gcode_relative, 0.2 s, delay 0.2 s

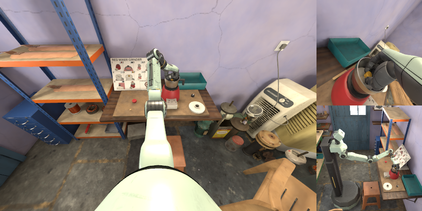R 848 -106 199, 5 -12 -99, 36 -93 13, 12, tips 16 42 147, 32 72 149, 6 74 150, -13 52 67. Base. Head 0 46. Camera 110 0 665, 69 0 -72, 0 -100 0

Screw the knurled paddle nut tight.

G91 G1 X0.0 Y0.0 Z0.0 A0.0 B0.0 C0.0 S0.3
M100 (thumb) -11.6 -26.7 12.7
M100 (index) 2.9 14.7 5.9
M100 (middle) -0.1 14.5 8.0
